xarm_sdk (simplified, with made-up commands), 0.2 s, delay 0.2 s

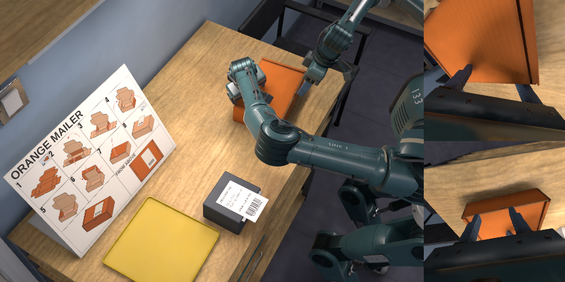R 411 -62 113, 27 2 -96, -10 100 -1, 60. L 560 16 67, 10 -44 -89, 49 80 -34, 91. Base. Camera 160 909 1143, 30 -51 -81, -86 -51 0
right.set_servo_cartesian([411.2, -62.5, 113.0, -179.5, 15.6, -174.3])
right.set_gripper_position(464)
left.set_servo_cartesian([560.4, 16.2, 66.9, -158.9, 17.1, 155.3])
left.set_gripper_position(702)
base.move(0.0, 0.0, 0.0)

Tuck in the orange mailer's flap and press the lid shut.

right.set_servo_cartesian([412.6, -62.1, 112.2, -179.6, 15.6, -174.3])
left.set_servo_cartesian([564.8, 16.9, 88.6, -156.9, 18.5, 155.7])
left.set_gripper_position(699)
base.move(-0.2, 0.0, 0.0)
